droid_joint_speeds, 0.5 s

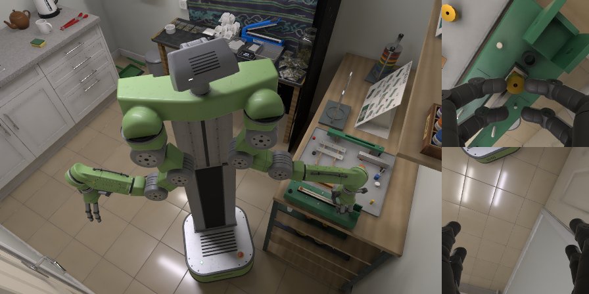R joints 101 -31 62 83 117 152 34, 21 -514 143, 0 0 -100, 95 -31 0, 126, tips 18 -74 147, 18 74 147, -18 74 147, -18 -74 147. L joints 72 -25 83 34 36 -111 140, 205 574 79, 1 0 -100, 100 -8 1, 17, tips 18 16 131, 18 -17 130, -18 -15 130, -18 15 130. Torso joints 806. Base. Camera 730 -35 1341, -61 8 -79, 17 98 -4

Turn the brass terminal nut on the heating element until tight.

[0.00, 0.00, 0.00, 0.00, 0.00, 0.00, 0.00, 0.00, 0.000, 0.000, 0.000, 0.000, 0.000, 0.000, 0.000, 0.000, 0.000, 0.000, 0.000, 0.000, 0.06, 0.06, -0.16, 0.17, 0.04, -0.10, -1.57, 0.99, 0.000, -0.025, -0.015, 0.000, 0.035, -0.022, 0.000, 0.030, -0.018, 0.000, -0.030, -0.018, 0.000, 0.000, 0.000, 0.000]
